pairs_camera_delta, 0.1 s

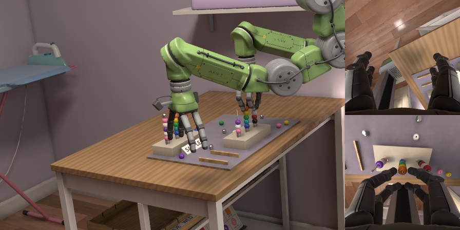R 273 -29 2019, 11 96 27, 51 -29 81, 21, tips 19 -18 147, 18 19 146, -18 12 143, -18 -11 144. L 41 73 1661, 11 96 27, -43 -20 88, 126, tips 18 74 147, 18 -74 147, -18 -74 147, -18 74 147. Base. Camera 676, -11 -96 -27

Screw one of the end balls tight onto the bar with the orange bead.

R: position x=+0 y=+0 z=+0 grip=+4 thumb thumb_x=+0 thumb_y=-2 thumb_z=+0 index index_x=+0 index_y=+2 index_z=+0 middle middle_x=+0 middle_y=+6 middle_z=+1 ring ring_x=+0 ring_y=-8 ring_z=+1 | L: position x=+0 y=+0 z=+0 rotation rx=+0.1 ry=+0.0 rz=+0.1 | base forward=+0 left=+0 turn_left=+0.0
